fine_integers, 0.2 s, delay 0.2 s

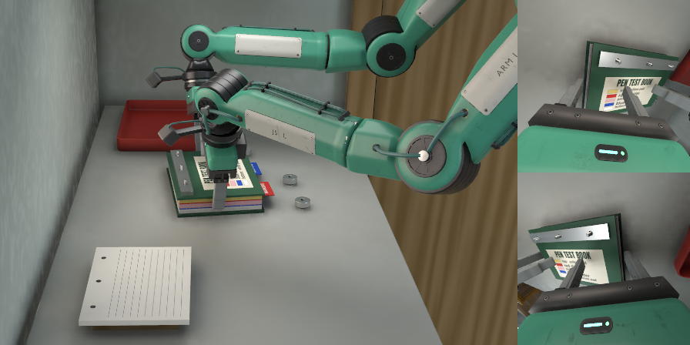R 670 -175 49, -9 38 -92, 21 -90 -39, 75. L 632 -11 49, 9 -38 -92, 21 -90 39, 75. Base. Camera 509 1388 668, 3 -92 -39, -100 -4 3
67017,-17487,4886,-27243,-3162,620,7540,63185,-1112,4885,27211,3139,657,7500,0,0,0

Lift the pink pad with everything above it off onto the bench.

66559,-15749,4639,-27246,-3162,601,7540,63606,-2863,4663,27213,3145,668,7500,-8,1,0
